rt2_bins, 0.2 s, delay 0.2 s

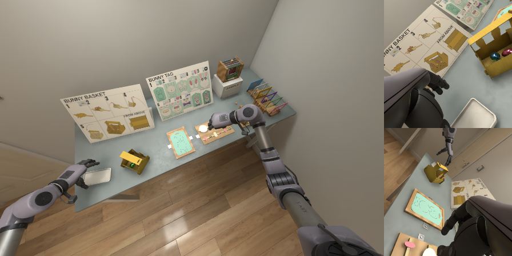R 534 -231 152, 28 12 -95, 17 97 17, 8, tips 15 30 124, 22 62 126, 5 44 74, -11 40 66, -27 38 60. L 472 447 99, 10 5 -99, -93 36 -8, 96, tips 15 12 123, 26 -106 124, 5 -106 126, -16 -106 122, -39 -98 105. Base. Camera 223 -18 785, 47 -13 -87, -27 -96 0

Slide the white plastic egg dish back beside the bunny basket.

0 128 128 128 128 128 128 234 128 128 128 128 128 128 128 128 128 128 128 128 128 128 128 130 135 118 124 136 148 0 128 128 128 128 128 128 128 128 128 128 128 128 128 128 128 128 128 128
